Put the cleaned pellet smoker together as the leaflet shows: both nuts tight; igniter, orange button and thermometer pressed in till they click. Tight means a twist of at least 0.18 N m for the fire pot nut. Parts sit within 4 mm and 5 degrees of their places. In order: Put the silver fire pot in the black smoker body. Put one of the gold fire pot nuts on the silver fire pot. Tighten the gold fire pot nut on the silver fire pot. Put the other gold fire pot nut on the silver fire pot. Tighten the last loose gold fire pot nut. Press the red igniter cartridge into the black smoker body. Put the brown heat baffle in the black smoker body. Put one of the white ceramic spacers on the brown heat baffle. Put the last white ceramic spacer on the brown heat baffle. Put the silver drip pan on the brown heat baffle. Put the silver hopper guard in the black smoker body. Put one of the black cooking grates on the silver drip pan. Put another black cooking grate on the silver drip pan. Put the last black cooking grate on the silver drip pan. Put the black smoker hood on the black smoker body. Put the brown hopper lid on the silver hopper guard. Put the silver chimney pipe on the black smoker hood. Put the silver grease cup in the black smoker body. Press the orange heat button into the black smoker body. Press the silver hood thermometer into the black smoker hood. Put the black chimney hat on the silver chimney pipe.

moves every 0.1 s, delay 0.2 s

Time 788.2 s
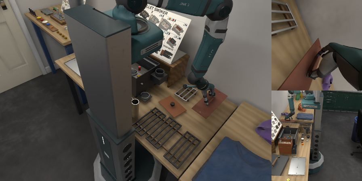C545 R616699431535587464572499569043t515507625i516586625m506545563e581564428

R500498500
R499498500
R490492502500499499500
R477485505500497498500t502531495
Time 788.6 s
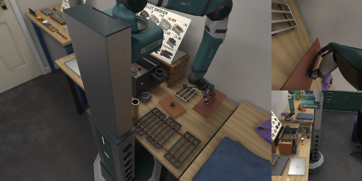C545 R616700431535587464572499569044t514507625i517586626m506545563e581564428

R466482507500496497500
R461482508500495496500
R460481509500494496500
R459482509500494496500
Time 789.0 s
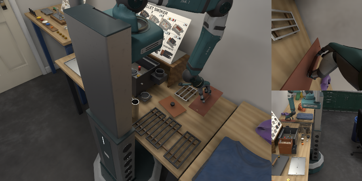C545 R607695433539586466570497572044t515507625i517586626m506545563e580561430

R459483510500493496500
R459484510500493496500
R460484510500492496500
R460484510500491497500t502532495
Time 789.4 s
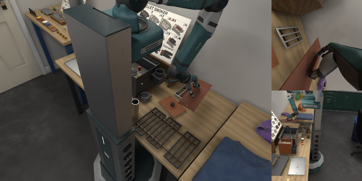C545 R590687438547583470562493578044t515507625i517585626m506545563e579560438

R460484511500490497500
R461484512501489496500
R461483513501488497500
R461483513500487497500
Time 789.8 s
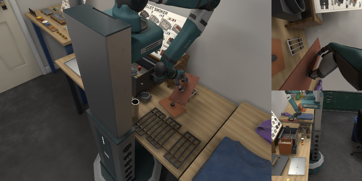C545 R571679443556580478549489587044t516507625i517585626m506545563e573564450

R463484514500486497500
R465486514500485498500
R468487515500485498500
R471489515500485498500
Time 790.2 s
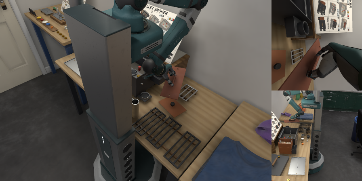C545 R556673449562578489532488594044t516507625i517585626m506545563e566567460

R473491516500485498500
R475492516500485498500
R476494518499485498500
R477496520499485499500
